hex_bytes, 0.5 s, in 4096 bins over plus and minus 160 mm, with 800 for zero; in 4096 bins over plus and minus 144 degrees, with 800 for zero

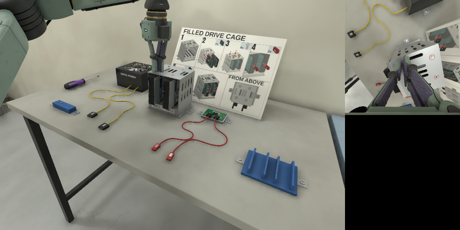R -47 204 671, 0 100 0, 77 0 63, 5. Base. Camera 368, 2 51 86, 100 -4 0

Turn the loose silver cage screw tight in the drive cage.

7E38407FC801803A6DF3D800800800
